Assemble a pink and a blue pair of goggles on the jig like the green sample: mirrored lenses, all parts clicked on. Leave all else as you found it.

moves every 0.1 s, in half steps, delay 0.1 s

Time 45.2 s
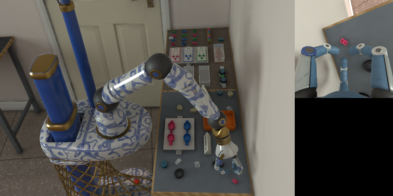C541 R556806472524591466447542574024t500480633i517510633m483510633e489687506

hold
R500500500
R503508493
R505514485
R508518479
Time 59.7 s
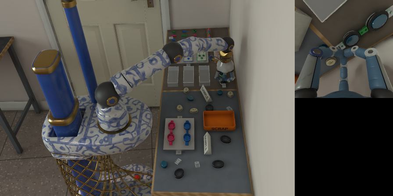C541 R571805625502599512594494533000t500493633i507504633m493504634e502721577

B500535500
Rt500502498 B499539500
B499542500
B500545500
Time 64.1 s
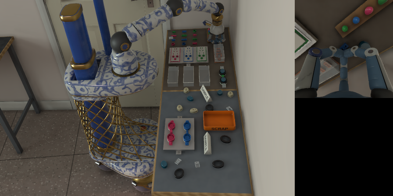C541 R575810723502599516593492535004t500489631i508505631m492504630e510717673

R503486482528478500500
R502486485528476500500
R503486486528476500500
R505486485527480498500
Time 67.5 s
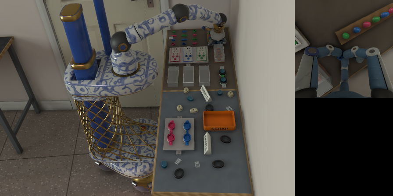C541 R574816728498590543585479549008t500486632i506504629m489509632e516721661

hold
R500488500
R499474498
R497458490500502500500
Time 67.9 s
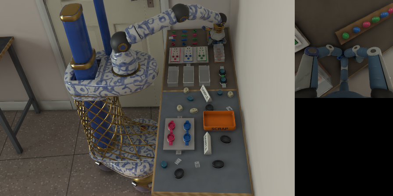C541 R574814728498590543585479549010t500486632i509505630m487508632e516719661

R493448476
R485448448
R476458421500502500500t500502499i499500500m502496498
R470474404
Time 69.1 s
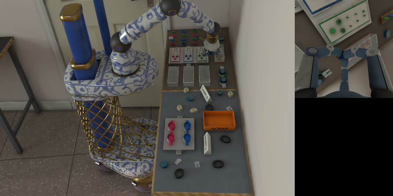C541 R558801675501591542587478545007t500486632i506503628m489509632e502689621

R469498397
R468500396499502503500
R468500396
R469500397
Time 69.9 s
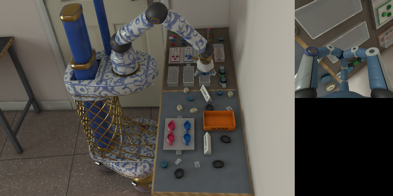C541 R544801629501591542588479543009t500486632i507504629m488508632e486685597

R468500396500502500500
R468500396m503496498
R469500397498502501500
R472500398
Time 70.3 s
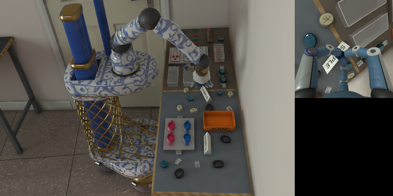C541 R537801606502590543588478541010t500486633i508505630m486507632e478686589

R469500397
R468500396501502502500
R470500395
R471500396500502500500t500503498
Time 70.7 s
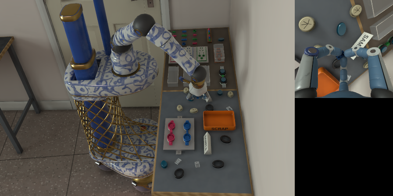C541 R530801583502590543589479540010t500485633i508505630m487507633e473691580

R469500397m503497498
R469502397498502501500
R471502396498504501500t500502499
R470500395t500503498m503497497
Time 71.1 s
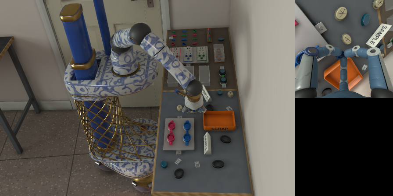C541 R524801563503590543590479539010t500486632i508505630m487507633e470695575

R468500400i499499499m504496497
R473504409499502498500t500504498i498499499m505496496
R478506420i498498498
R483508440498502501500t500505497i498498498m506495495
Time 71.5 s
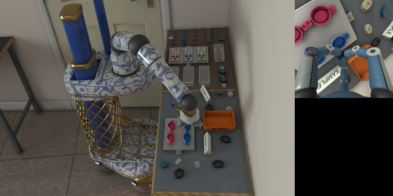C541 R517802541504590543590478537010t500486632i508505630m487508632e467705567

R490508464i498499498m506494495
R494504483i499500500m504494496
Rt500502499i502502502m502495498
Ri503502503m501496499
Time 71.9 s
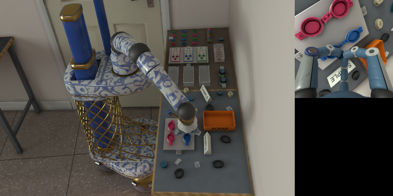C541 R514803532504591542591479537008t500486632i506503628m488509632e467712564

Rm501496498
hold
Ri501500500
R502502503
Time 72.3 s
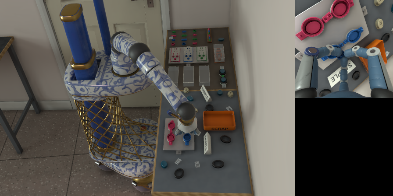C541 R514803532504591542591479537010t500486633i508505631m487508632e467712564

R501504509
R500506516498498501500
R499508522
R498512524498496501500
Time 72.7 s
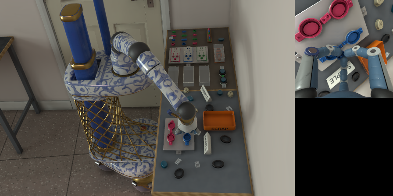C541 R514804534503591542590480537010t500486633i509505631m487508632e467710565

R497514523499496503500
R499512517
R499510510
R499510503
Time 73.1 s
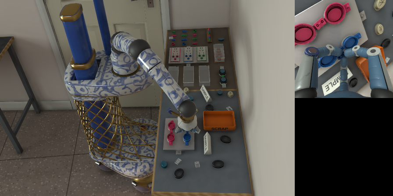C541 R514807538501591541590481539010t500486633i509505631m487508632e467708566

R500508500
R500508500
R500508500
R500508500
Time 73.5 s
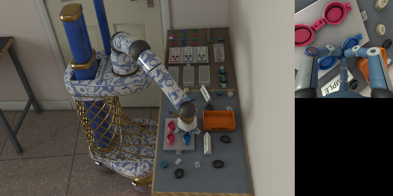C541 R514809539501591541590481539010t500486633i509505631m487508632e468709566

R500506500
R500506500
R500504500
R500502500
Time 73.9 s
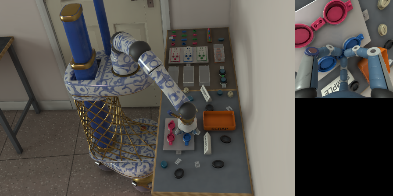C541 R514811539501591541590481539010t500486632i509505631m487508632e468710565

hold
hold
Rt500501499m502498499
Rt500501500m500499500
Rt500499500i501500500m499500500
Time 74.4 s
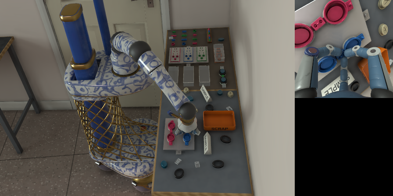C541 R514811539501591541590481539010t500486632i509505631m487508632e468710565

Rt500498500i502501500m498501500
Rt500497500i503502500m497501500
Rt500497500m497501500
Ri504502501m499500500
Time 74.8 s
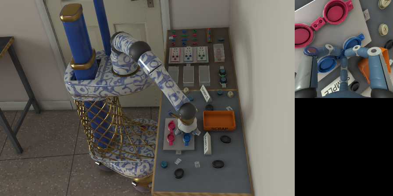C541 R514811539501591541590481539015t500484632i511506631m485509632e468710565

Ri504502501
R500496500i503502501
R500488500i502501501
R500484500i501501501
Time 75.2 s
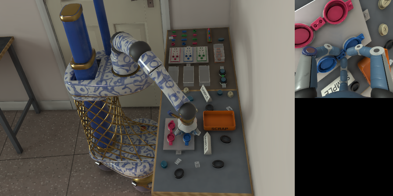C541 R514810539501591541590481539019t500482632i515508632m484509632e468710566

R500488500
R500492500496500500500t500505500i497498500m503498500
R500496500488500500500i496498500
R499500498484500500500t500505500i496498500m504498500
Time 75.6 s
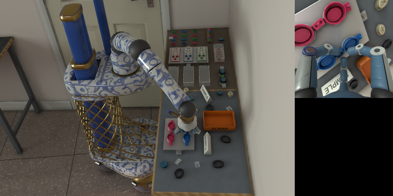C541 R514808539501592539590482540016t500485632i514508632m486508632e468706567

R501502497481498500500t500504500i496498500m504498500
R501502497479498501500t500504500i496498500m504498500
R501502497479500501500t500504500i496498500m504498500
R501502497479500501500t500504500i496498500m504498500
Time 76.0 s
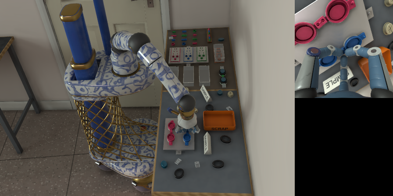C541 R514809538501597525590488543006t500490632i509506632m490506632e468700571

R501502497481500500500t500504500i496497500m504498500
R502504499484500500500t500504500i496497500m504497500
R500510500t500502500i498499500m502498500
R500514500t500504498i495497496m504497497
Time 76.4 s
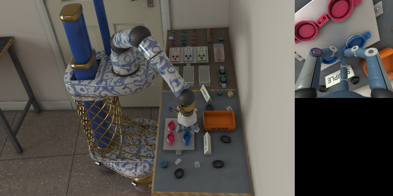C541 R514809537501599512590494543000t500493633i507504634m493505633e470696574

R500518500t500509494i489493490m511493491
R500522500t500513490i483490484m516490485
R499524503t500513491i483489485m517490486
R499524503
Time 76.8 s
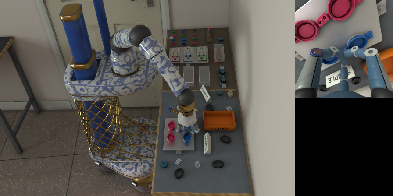C541 R514810536501599512590494543000t500495631i506504631m494504631e470696574

Rt500512492m516490487
hold
hold
R499514503t500511493i484490487m515490488
R499504503t500505496i491494492m509494493
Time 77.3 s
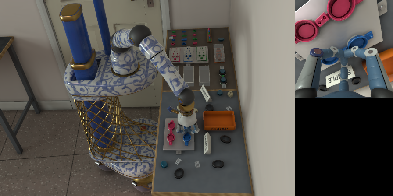C541 R514810536501599511590494543000t500495631i506504631m494504631e470696574

R499496503t500497500i500499499m500499499
R499486503t500495501i503501501m497501501
R500478500500508500500t500491502i508504501m492504502
R500474504498514501500t500487501i512507500m488507501
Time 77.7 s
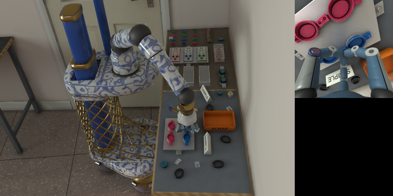C541 R514808537501599512591494541005t500489632i509505632m491505632e469695575

R503470521497520502500t500483502i515509501m485508501
R506470541496526500500t500487501i511507500
R510478567496530500500t500493500m493504500
R512486586497530502500t500498499
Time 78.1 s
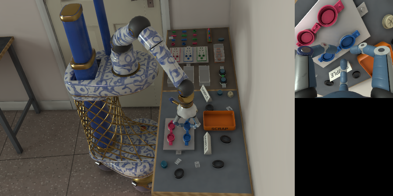C541 R515802546502600508597496524037t500473634i523513632m477513633e470686583

R514492597497528502500m499501500
R513498604497528502500
R514500606497530502500
R515500603497530502500
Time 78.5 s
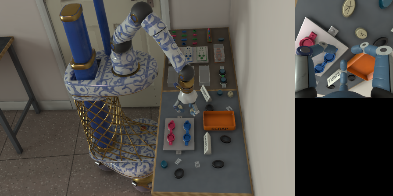C541 R518801565502600505600497505039t500472633i523514632m476514633e473679593

R515500603497528502500
R514502601498528504500
R512510591498528504500
R511516577498528504500
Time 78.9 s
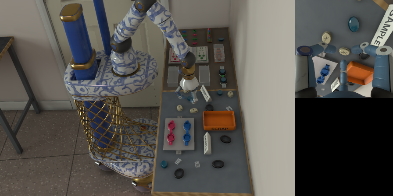C541 R522802589501600501598499480039t500472633i523514632m476514633e479673611

R508518556499524503500
R506516534498518501500
R502510515
R500502504500502500500
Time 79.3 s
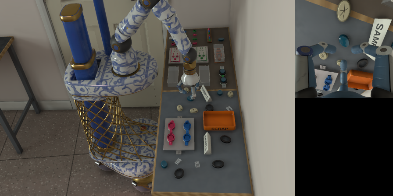C541 R523805598500600500594500467039t500472633i523514632m476514633e483674616

hold
hold
R499510503
R499522505
R500528507500502500500
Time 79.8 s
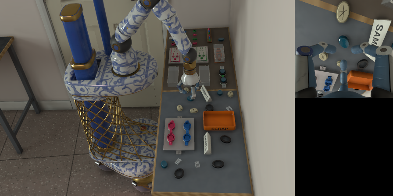C541 R523807598500600500594500467039t500472633i523514632m476514633e485675616

R500532507
R499532503
R500528500
R500520500
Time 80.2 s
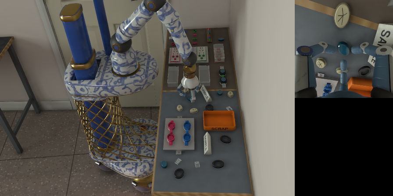C541 R523814599500600500594500466039t500472633i523514632m476514633e489679614

R500512500
R500506500
hold
hold
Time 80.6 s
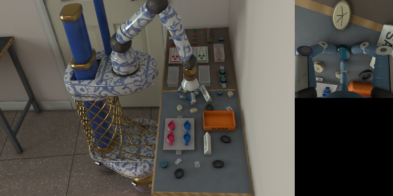C541 R523816599500600500594500466039t500472633i523514632m476514633e490680614

Rt500504500i498498500m502499500
Rt500506500i496497500m504498500
hold
Rt500504500i496498500m504497500
Ri496498500m504497500
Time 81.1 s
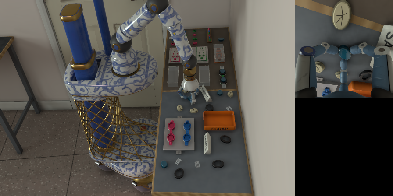C541 R523816599500600500594500466030t500478633i520511632m479512633e490680614

Rt500499499i499499499m501499499
Rt500500498i496497497m504499497
Rt500503497i493496495m507498495
Ri492496496m508497496
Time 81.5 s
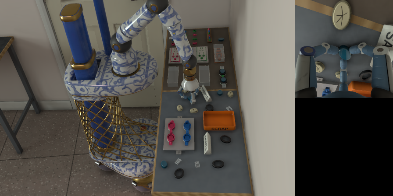C541 R523816599500600500594500466030t500477632i520511633m480511632e490680614

hold
hold
R500488500i492497495
R499474498500502500500
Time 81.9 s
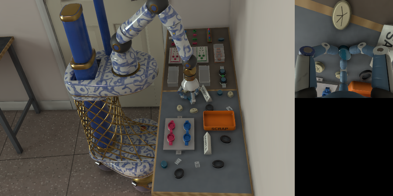C541 R523816599500600500594500466030t500477632i520511633m480511632e490680614

R496458493500508500500
R490446483500516500500
R477446458500526500500
R463454431501532502500
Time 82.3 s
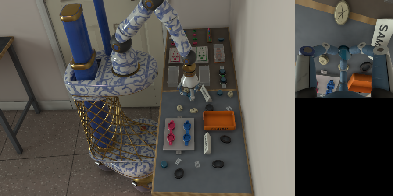C541 R521806596500600500591500458030t500477632i520511632m480511633e482673615

R456472415501534502500
R452490408500534500500e470498457
R450498404500534500500
R449500403500536500500
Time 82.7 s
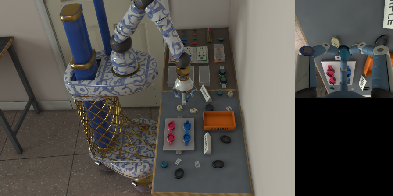C541 R513801580500600500579500439030t500477632i520511632m480511633e476672610

R450500404498534501500
R449500407498534501500
R454502416498534501500
R459504424500534500500
